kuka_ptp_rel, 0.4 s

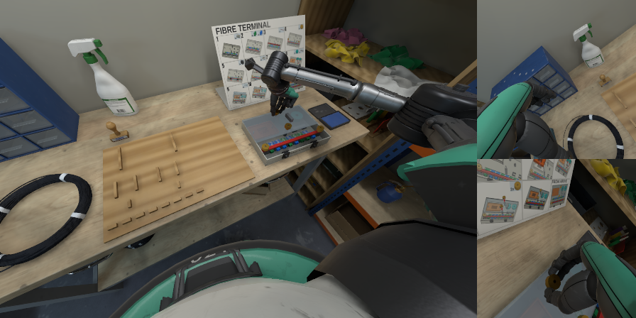R joints 71 54 -74 97 42 -97 102, 537 -326 962, 0 2 -100, 46 -89 -2, 18, tips 16 30 124, 24 63 125, 6 63 125, -10 43 56, -22 42 51. L joints 93 86 -40 117 89 -106 37, 361 378 1301, 0 -1 -100, -99 -16 0, 96, tips 15 12 123, 21 -106 124, 4 -106 125, -13 -107 122, -28 -104 102. Torso joints 318. Base. Head -18 52. Camera 95 -22 1363, 54 -19 -82, -30 -95 2

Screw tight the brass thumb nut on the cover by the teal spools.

R: PTP_REL {A1 -1.45, A2 7.49, A3 0.19, A4 6.70, A5 -0.13, A6 13.66, A7 -16.27}
R: GRIP(22.6)
R: SET_thumb({thumb_x -0.8, thumb_y -6.8, thumb_z 1.2})
R: SET_index({index_x 0.5, index_y 5.4, index_z 0.7})
R: SET_middle({middle_x 0.1, middle_y 7.2, middle_z 1.5})
R: SET_ring({ring_x 0.1, ring_y -1.3, ring_z 0.5})
L: PTP_REL {A1 -0.03, A2 0.03, A3 -0.02, A4 0.07, A5 0.01, A6 0.04, A7 0.05}
